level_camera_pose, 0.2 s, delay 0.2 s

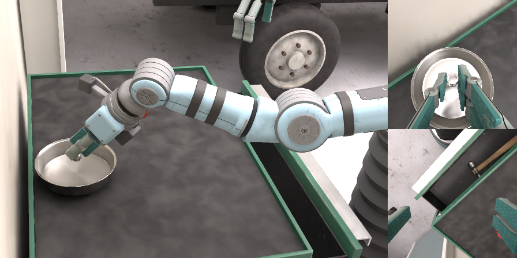R 178 472 1116, 0 100 0, -50 0 -87, 120. L -164 585 777, -57 78 25, 40 0 91, 17. Camera 1620, 5 56 83, 100 -8 0
R545618529500600500450500413120 L459646444443578525540500591017

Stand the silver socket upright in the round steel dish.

L459654444442578525540500591010
